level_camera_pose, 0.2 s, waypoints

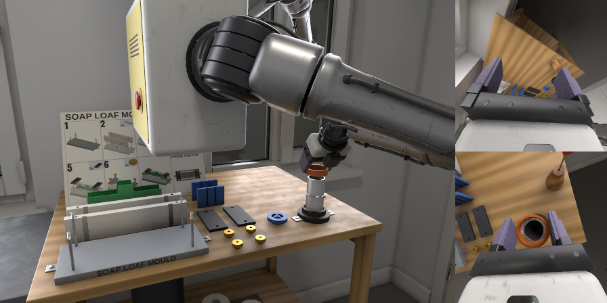R 235 238 814, -14 76 64, 98 0 21, 57. L 277 110 1180, 0 100 0, 68 0 -73, 94. Base. Camera 387, 0 24 97, 100 0 0
R559560453486576564598500521057 L569527545500600500568500427094 B500500500

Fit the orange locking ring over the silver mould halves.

R559561454486576563598501521048
